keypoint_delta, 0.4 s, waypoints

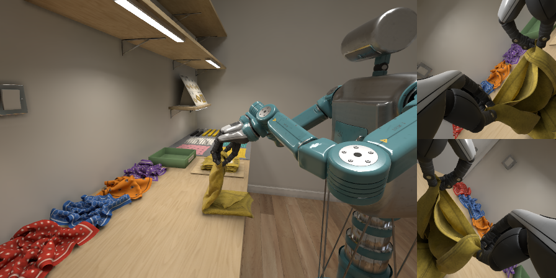R 67 238 838, -27 96 3, -95 -26 -19, 0, tips 15 41 123, 21 55 125, 4 57 125. L 50 238 681, -26 96 3, 89 25 -39, 0, tips 16 -42 122, 21 -57 125, 5 -55 123. Base. Camera 1220, 0 22 98, 100 -1 0

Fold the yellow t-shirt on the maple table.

R551525494475493503485492504t502510497i499492496m500496498 L551526495481494502482491502t501492497i499509497m500501500 B500500500
